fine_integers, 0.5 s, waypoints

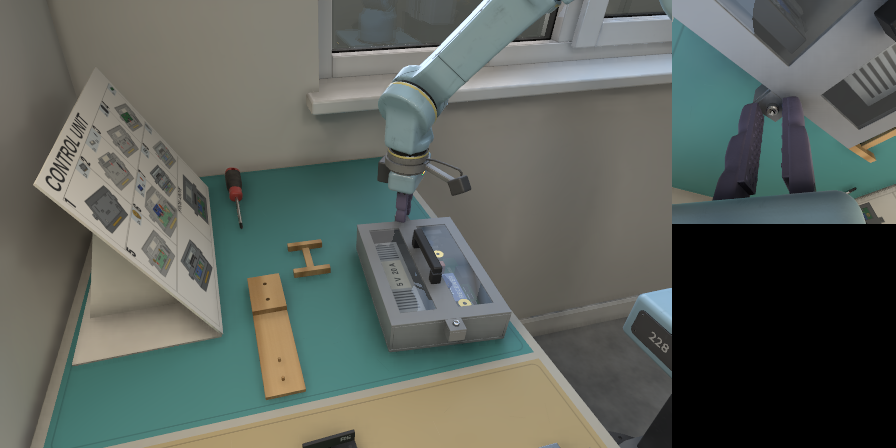R 460 -342 67, 0 0 -100, 63 78 0, 16. Base. Camera 738 264 495, -21 -80 -57, -97 25 1
46049,-34237,6736,-10426,-29591,-39,1570,0,0,0

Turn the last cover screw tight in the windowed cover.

45284,-34088,6787,6395,-30751,-93,1570,-4,7,-1
